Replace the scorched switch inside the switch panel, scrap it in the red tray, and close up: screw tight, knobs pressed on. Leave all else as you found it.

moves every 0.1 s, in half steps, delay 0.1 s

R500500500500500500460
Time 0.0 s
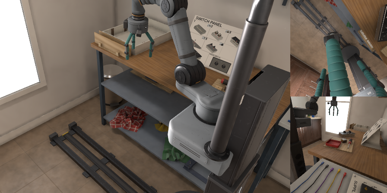C537 R499663558501600500568500573128e534581513

R532506500500500500460
R582516501500500500460
R616522502500502500460
R622522502500502500460
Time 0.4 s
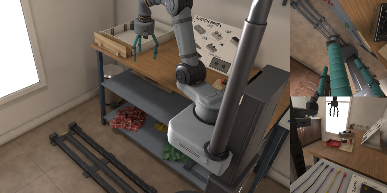C537 R514667558500600500568500573104e543577511

R618522501500502500460
R618524501498502499460
R620524501498502499460
R620524501501502498468
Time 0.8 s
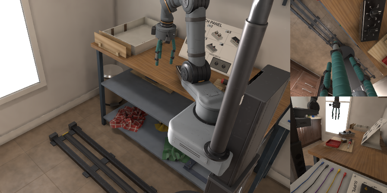C537 R537671559500600500569500572073e555575508

R618522501
R618522501
R618524501498502499500
R620524501
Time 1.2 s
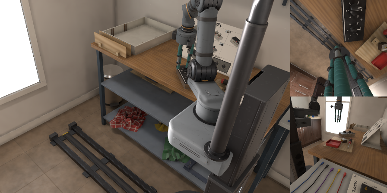C537 R566677559499600500570500572045e571574509

R620524501
R618524501501502498500
R618524501
R620522501
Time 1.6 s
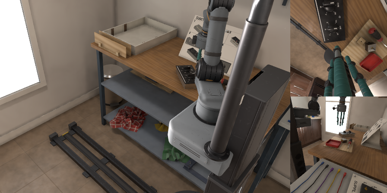C537 R590682559499600500570501571045e581574511

R620522501501502498500
R621524499
R618524501
R618524501501502498500
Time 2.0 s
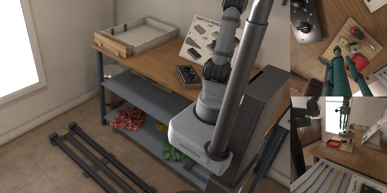C537 R616687559499600500571501571045e597577516

R587518500
R538506500
hold
hold
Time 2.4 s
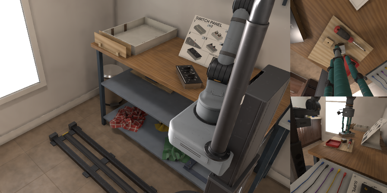C537 R631690560499600500571501570045e609581519

hold
hold
R514516490500502500500
R527530482
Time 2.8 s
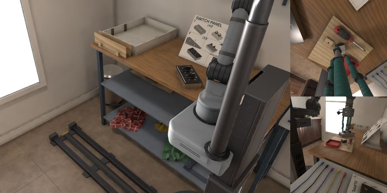C537 R632691559500600500572500570045e609581519

R522522486
R508508494
hold
hold
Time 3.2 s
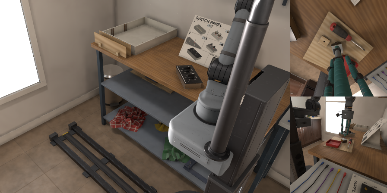C537 R635694557500600500572500569045e612582520

R499520502500500500488
R499540504
R499546504
R497540501
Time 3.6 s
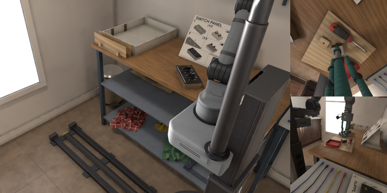C537 R634700557500600500572500569037e613583522

R499522497
R501506498
hold
R500500500500500500467
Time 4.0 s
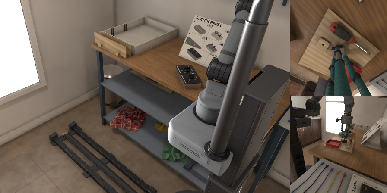C537 R634704557500600500572500569033e615586525

hold
hold
hold
hold
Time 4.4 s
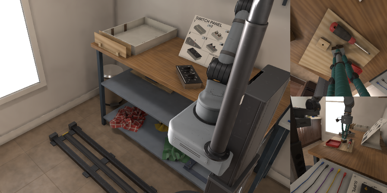C537 R634704557500600500572500569013e615586525

hold
hold
hold
hold
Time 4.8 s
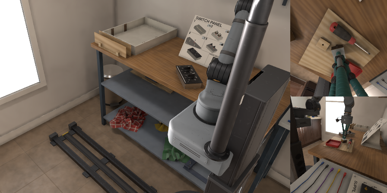C537 R634704557500600500572500569004e615586525

hold
R498478506
R494456513
R479450531500502500500
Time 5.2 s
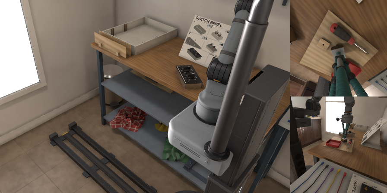C537 R634701558500600500572500569004e614585524

R465456552500504500500
R464466555498516499500
R470478549500530500500
R478490539502542501500
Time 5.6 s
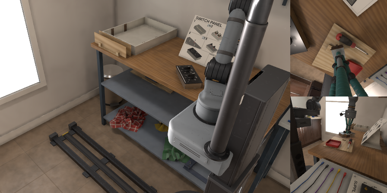C537 R627692570500600499580500560004e606584527

R481498531502552501500
R478500533502558501500
R478500535500562500500
R480500533500562500500
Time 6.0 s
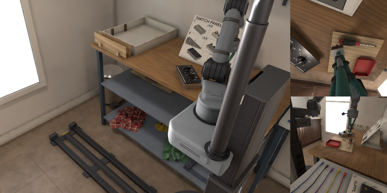C537 R622692576500600500597500526004e604586530

R481500531502560501500
R481500531502558501500
R478500533500558500500
R478500533501558498500
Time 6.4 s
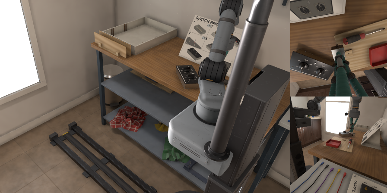C537 R618692583500600500598500480004e600589535

R480500533503558499500
R481500531502558501500
R482502528500554500500
R485512525500546500500
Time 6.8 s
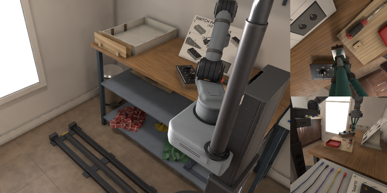C537 R613692590500600500580500439004e597593539

R487524521502536501500
R492538512502520501500
R499546504
R500530500
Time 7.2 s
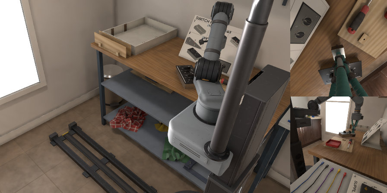C537 R611698594500600500564500423004e595598544

R500510500
hold
R500498500500502500500
hold
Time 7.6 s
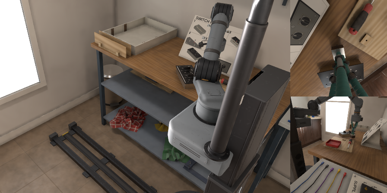C537 R611701594500600500564500423004e595599545

hold
R498516499504500501500
R496530499506500502500
R499530497504500501500
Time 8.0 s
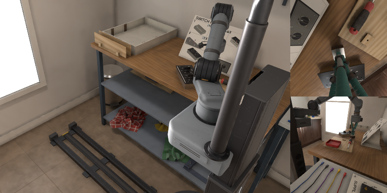C537 R611703594499600502564502423004e595599545

R501520498
R500510500
R500504500500500500514
hold
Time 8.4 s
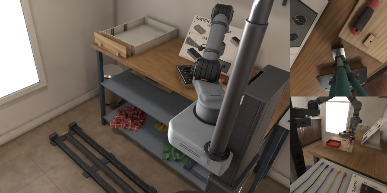C537 R611707594499600503564503423004e596601545

hold
hold
hold
hold
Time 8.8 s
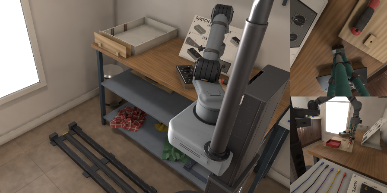C537 R611707594499600503563503423020e596601546

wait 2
R500458500500500500525
R494418498500502500532
R470418488500512500500
R443440474498526499500
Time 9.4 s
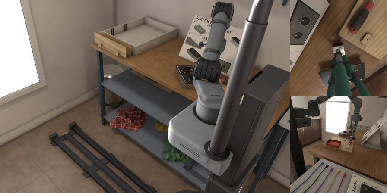C537 R610698594499600503563503422026e595596542

R414460462496540501500
R397472454496550501500
R390476450496552501500
R398478452494548500500
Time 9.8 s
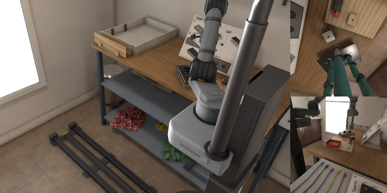C537 R594688586499600502539503408052e581587534

R438486472496530501500
R480496491
hold
hold
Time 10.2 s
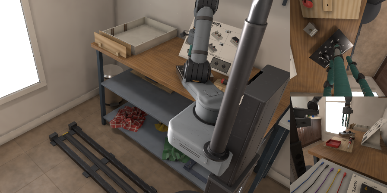C537 R579685579500600501516501401052e571583528

R498500499498500499500
R498500499
R503500499 B501500500
R506500496 B503500500
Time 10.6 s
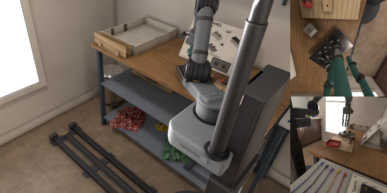C537 R579685579500600500516500401052e571584529

R506500496 B504500500
R506500496 B504500500
R509500493 B505500500
R510500491 B506500500
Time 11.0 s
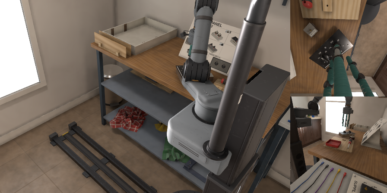C537 R580685579500600500517500401052e571583529

R510500491 B507500500
R510500489 B508500500
R513500487 B509500500
R515500486 B510500500
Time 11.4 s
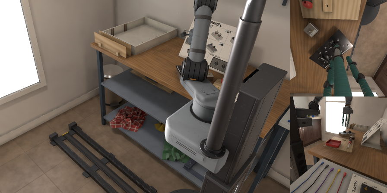C537 R580685579500600500517500401052e570582529

R517500487 B511500500
R516500484 B511500500
R519500483 B512500500
R519500481 B513500500
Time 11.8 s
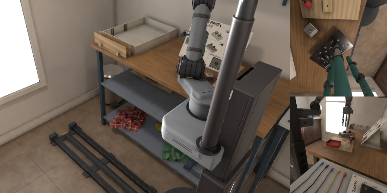C537 R580685579500600500517500401052e568581531

R519500481 B513500500
R519500481 B514500500
R522500480 B515500500
R522500480 B515500499
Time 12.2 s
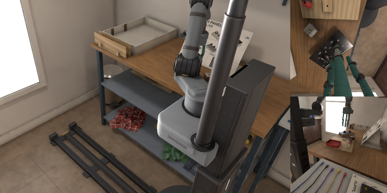C537 R580685579500600500517500401052e565580532

R522500480 B515500499
R524500479 B515500500
R525500477 B516500500
R523500476 B517500500
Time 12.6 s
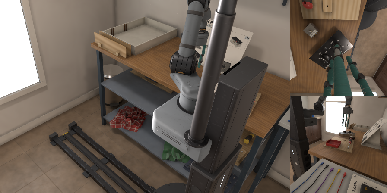C537 R580685579500600500516500401052e563579534

R524500479 B517500500
R525500477 B516500500
R525500477 B516500500
R526500475 B517500500
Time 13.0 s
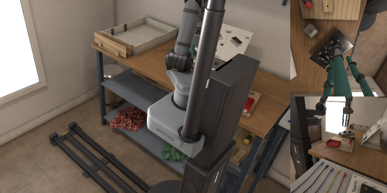C537 R580685579500600500516500401052e560577536

R525500477 B517500500
R524500479 B517500500
R525500477 B517500500
R525500477 B517500500
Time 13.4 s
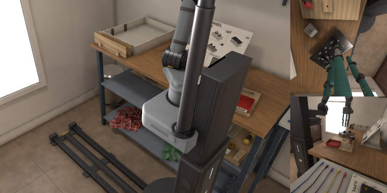C537 R580685579500600500516500401052e557576538

R523500476 B516500500
R522500478 B516500500
R524500479 B516500500
R524500479 B515500500
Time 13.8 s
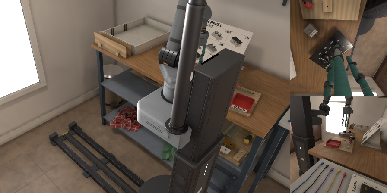C537 R580685579500600500516500401052e553576542

R522500480 B515500500
R522500480 B515500500
R519500481 B514500499
R519500481 B513500499
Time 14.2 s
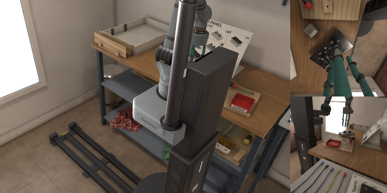C537 R580685579500600500516500401052e551575543

R519500481 B512500500
R519500483 B512500500
R516500484 B511501500
R513500486 B511501500
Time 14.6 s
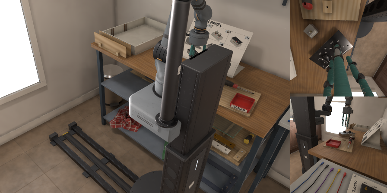C537 R580685579500600500516500401052e549575546

R513500486 B510499500
R515500488 B509499500
R513500492 B508501500
R510498491 B507501500
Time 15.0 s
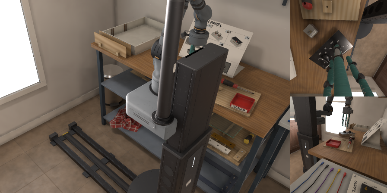C537 R580685579500600500516500401052e548575547

R508498490501500498500 B506500500
R509502493 B505500500
R508502494 B504500500
R504500495 B503500500
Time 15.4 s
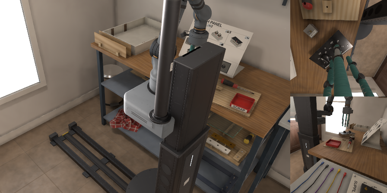C537 R580685579500600500516500401052e546574548

R501500496 B502500500
R503500499
hold
hold
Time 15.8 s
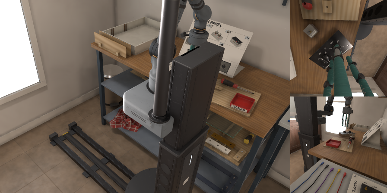C537 R580685579500600500516500401052e546574549

hold
hold
R497522501
R495544502
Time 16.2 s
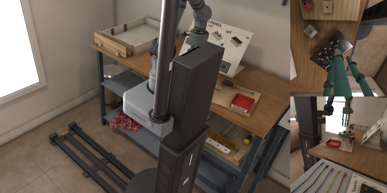C537 R580686579500600500516500401052e546574549

R497546503
R499536502
R498520499
hold
